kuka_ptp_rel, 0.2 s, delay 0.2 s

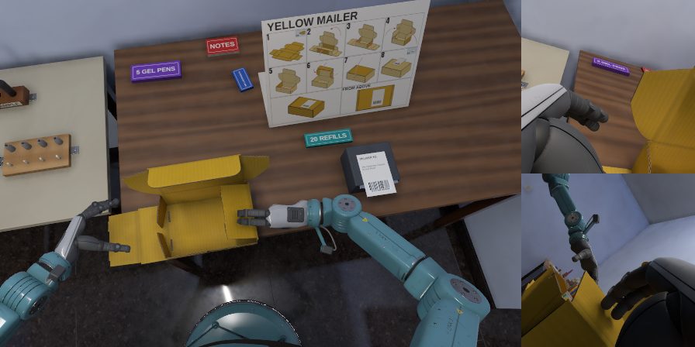R joints 24 44 -50 85 -31 48 56, 403 -109 861, 25 72 -65, 1 67 74, 55, tips 15 12 124, 21 82 125, 4 82 125. L joints 7 61 -36 114 43 -14 82, 431 196 903, 14 -85 -52, -97 -22 10, 96, tips 15 12 123, 21 -105 124, 4 -106 125. Torso joints 348. Base. Camera 209 -88 1736, 33 -7 -94, -17 -99 1

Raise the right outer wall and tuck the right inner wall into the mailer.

R: PTP_REL {A1 -0.04, A2 0.03, A3 0.02, A4 0.05, A5 0.01, A6 -0.01, A7 -0.02}
R: GRIP(54.0)
L: PTP_REL {A1 17.35, A2 -1.40, A3 -22.65, A4 -6.56, A5 1.57, A6 7.89, A7 -0.73}
L: GRIP(95.8)
